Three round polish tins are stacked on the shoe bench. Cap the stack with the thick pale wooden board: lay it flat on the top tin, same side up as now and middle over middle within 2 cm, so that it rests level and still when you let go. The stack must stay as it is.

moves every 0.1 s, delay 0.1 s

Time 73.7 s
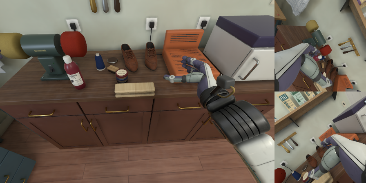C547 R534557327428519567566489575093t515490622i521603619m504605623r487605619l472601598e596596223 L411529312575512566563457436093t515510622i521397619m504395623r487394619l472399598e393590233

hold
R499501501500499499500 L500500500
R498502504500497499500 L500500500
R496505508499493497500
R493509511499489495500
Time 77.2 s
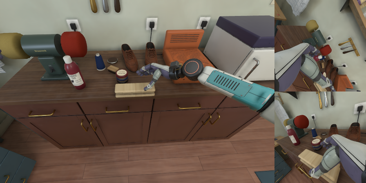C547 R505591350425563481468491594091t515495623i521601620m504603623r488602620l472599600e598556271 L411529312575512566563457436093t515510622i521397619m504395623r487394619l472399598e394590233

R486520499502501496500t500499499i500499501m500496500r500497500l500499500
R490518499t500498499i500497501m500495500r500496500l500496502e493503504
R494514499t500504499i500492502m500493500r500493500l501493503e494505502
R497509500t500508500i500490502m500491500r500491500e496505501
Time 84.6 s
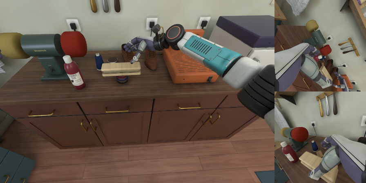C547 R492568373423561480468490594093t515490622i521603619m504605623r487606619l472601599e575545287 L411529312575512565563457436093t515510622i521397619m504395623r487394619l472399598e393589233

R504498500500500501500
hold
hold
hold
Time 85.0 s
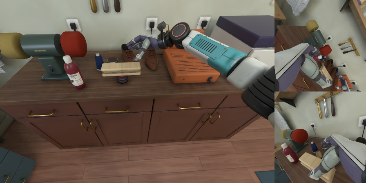C547 R494566373422559480469490594093t515490622i521603619m504605623r487606619l472601599e577545287 L411529312575512566563457436093t515510622i521397619m504395623r487394619l472399598e393589233

hold
hold
hold
hold
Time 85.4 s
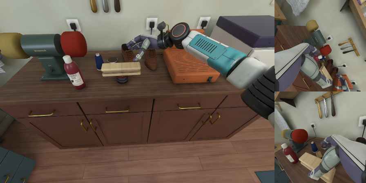C547 R494566373422559480469490594093t515490622i521603619m504605623r487606619l472601599e577545287 L411529312575512566563457436093t515510622i521397619m504395623r487394619l472399598e393589233

hold
hold
hold
hold
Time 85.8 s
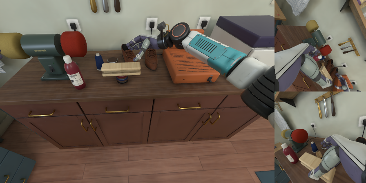C547 R494566373422559480469490594093t515490622i521603619m504605623r487606619l472601599e577545287 L411529312575512566563457436093t515510622i521397619m504395623r487394619l472399598e393589233

done
